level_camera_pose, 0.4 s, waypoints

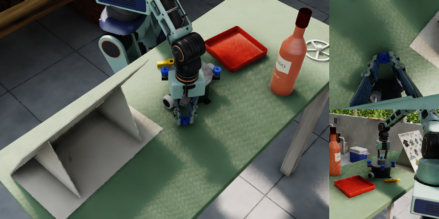R 59 964 778, 0 100 0, -99 0 -17, 26. Camera 992, 0 77 64, 100 0 0
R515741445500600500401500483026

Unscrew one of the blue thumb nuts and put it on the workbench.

R515742445500600499401500483042
